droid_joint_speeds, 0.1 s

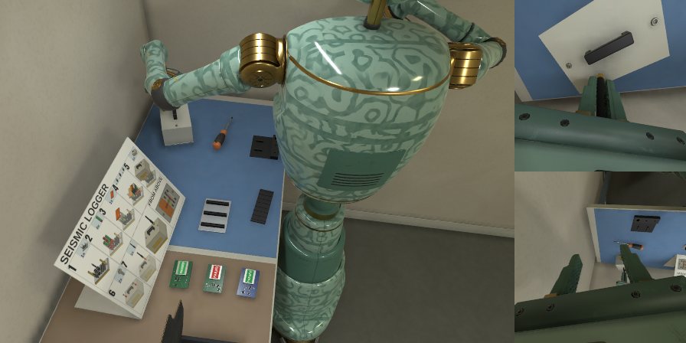R joints 65 50 -54 127 110 -97 7, 397 -125 392, 24 47 -85, -97 1 -26, 58. L joints 20 54 -12 67 88 -103 82, 389 576 133, 0 0 -100, -88 47 0, 12. Torso joints 517. Base. Camera -752 301 1040, 66 -6 -75, -4 -100 5

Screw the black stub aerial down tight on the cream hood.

[0.00, 0.00, 0.00, 0.00, 0.00, 0.00, 0.00, 0.47, 0.00, 0.03, -0.05, 0.01, 0.02, 0.04, -2.10, 0.93, 0.000, 0.000, 0.000, 0.00]
